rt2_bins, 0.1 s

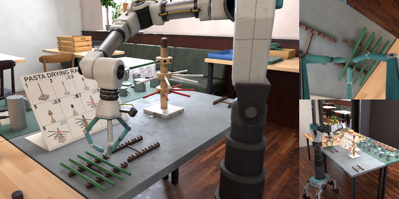R 433 105 29, 5 10 -99, 50 86 11, 25, tips 0 -19 167, 16 9 168, -16 10 167. Base. Camera 81 817 470, 26 -92 -29, -96 -27 -1

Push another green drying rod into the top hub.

0 128 130 127 128 128 131 218 128 128 128 128 128 128 128 128 128 128 128 128
